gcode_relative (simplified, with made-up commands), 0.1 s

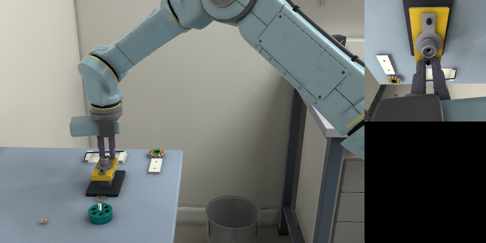R 573 -345 63, 1 0 -100, 98 21 0, 10. Base. Camera 360 487 502, 6 -92 -40, -100 -6 -1

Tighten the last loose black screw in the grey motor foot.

G91 G1 X0.0 Y0.0 Z0.0 A0.0 B0.0 C-1.6 S0.0
